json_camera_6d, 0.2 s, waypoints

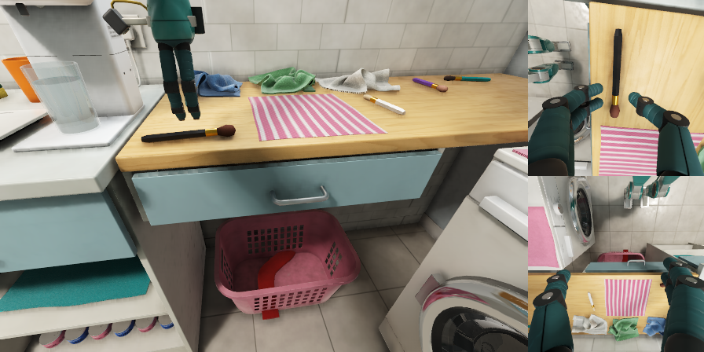R 207 -204 107, 0 82 57, -98 11 -16, 126, tips 0 -75 146, 12 74 147, -12 74 147. L -126 -120 378, 0 82 58, -19 -57 80, 35, tips 0 26 145, 12 -26 146, -12 -26 146. Base. Head -11 35. Camera 1061, 0 -82 -57
{"right": {"position": [0.207, -0.204, 0.107], "rotation": [0.193, 0.562, -0.805, -0.981, 0.109, -0.159], "gripper": 0.126, "thumb": [0.000, -0.075, 0.146], "index": [0.012, 0.074, 0.147], "middle": [-0.012, 0.074, 0.147]}, "left": {"position": [-0.126, -0.120, 0.378], "rotation": [-0.982, 0.110, -0.153, -0.188, -0.568, 0.801], "gripper": 0.035, "thumb": [0.000, 0.026, 0.145], "index": [0.012, -0.026, 0.146], "middle": [-0.012, -0.026, 0.146]}, "base": [0.000, 0.000, 0.000], "head": [-0.193, 0.609]}

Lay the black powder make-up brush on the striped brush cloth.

{"right": {"position": [0.207, -0.204, 0.107], "rotation": [0.193, 0.562, -0.805, -0.981, 0.109, -0.159], "gripper": 0.126, "thumb": [0.000, -0.075, 0.146], "index": [0.012, 0.074, 0.147], "middle": [-0.012, 0.074, 0.147]}, "left": {"position": [-0.128, -0.107, 0.387], "rotation": [-0.982, 0.111, -0.155, -0.191, -0.567, 0.801], "gripper": 0.026, "thumb": [0.000, 0.023, 0.144], "index": [0.012, -0.024, 0.146], "middle": [-0.012, -0.024, 0.146]}, "base": [0.000, 0.000, 0.000], "head": [-0.193, 0.609]}
